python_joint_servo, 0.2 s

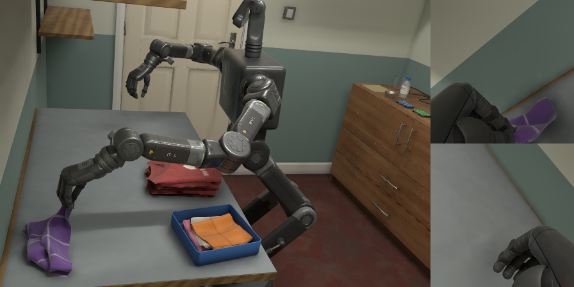R joints 35 80 -27 128 78 -63 14, 393 -289 143, 1 1 -100, 86 50 1, 20, tips 15 29 125, 21 64 125, 4 64 125, -13 65 121, -27 66 109. L joints 61 55 -38 58 63 -52 -2, 642 539 119, 20 2 -98, -97 -10 -20, 0, tips 16 -43 126, 21 -54 127, 4 -48 125, -13 -47 122, -27 -49 109. Torso joints 277. Base. Camera 593 1613 784, -26 -88 -40, -96 23 13
right.servo_j([0.611, 1.398, -0.473, 2.233, 1.366, -1.093, 0.241])
right.gripper.move(0.020)
right.move_thumb(0.015, 0.029, 0.125)
right.move_index(0.021, 0.064, 0.125)
right.move_middle(0.004, 0.064, 0.125)
right.move_ring(-0.013, 0.065, 0.121)
right.move_little(-0.027, 0.066, 0.109)
left.servo_j([1.072, 0.952, -0.670, 1.014, 1.092, -0.900, -0.029])
left.gripper.move(0.000)
left.move_thumb(0.016, -0.043, 0.126)
left.move_index(0.021, -0.054, 0.127)
left.move_middle(0.004, -0.048, 0.125)
left.move_ring(-0.013, -0.047, 0.122)
left.move_little(-0.027, -0.049, 0.109)
torso.move(0.277)
base.move(0.000, 0.000, 0.000)

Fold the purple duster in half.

right.servo_j([0.611, 1.399, -0.473, 2.234, 1.366, -1.092, 0.242])
right.move_thumb(0.015, 0.030, 0.125)
right.move_middle(0.004, 0.065, 0.124)
right.move_little(-0.028, 0.066, 0.110)
left.servo_j([1.059, 0.976, -0.660, 1.073, 1.098, -0.907, -0.011])
left.move_thumb(0.018, -0.070, 0.115)
left.move_index(0.020, -0.036, 0.120)
left.move_middle(0.005, -0.043, 0.122)
left.move_little(-0.028, -0.049, 0.109)
